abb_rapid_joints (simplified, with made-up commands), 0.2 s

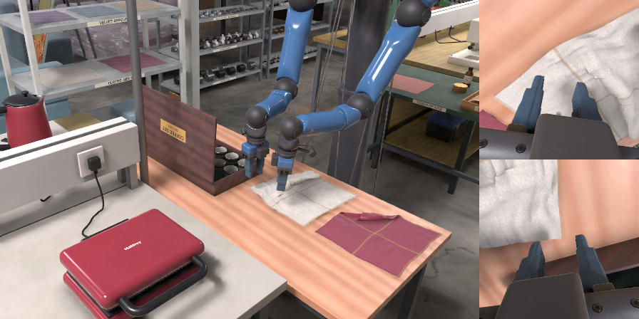R joints -12 15 83 0 -98 -60, 521 -120 84, 0 0 -100, 95 -31 0, 40. L joints -21 26 69 6 -95 -38, 555 14 103, -3 -9 -100, -86 -50 7, 37. Torso joints 798. Base. Camera 1754 646 927, -73 -49 -48, -58 82 3
T_ROB_R: MoveAbsJ [-12.2,14.9,82.9,0.2,-97.5,-60.0], v10, fine, tool0;
T_ROB_R: g_MoveTo 40.1;
T_ROB_L: MoveAbsJ [-20.5,26.4,68.8,5.7,-94.9,-38.4], v10, fine, tool0;
T_ROB_L: g_MoveTo 37.1;
Set_torso [798.2];
Set_base [0.0,0.0,0.0];

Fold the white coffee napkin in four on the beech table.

T_ROB_R: MoveAbsJ [-12.3,15.6,81.6,0.2,-97.2,-60.5], v30, fine, tool0;
T_ROB_L: MoveAbsJ [-17.9,27.0,67.2,4.0,-94.7,-55.8], v200, fine, tool0;
Set_base [0.0,-0.1,0.0];
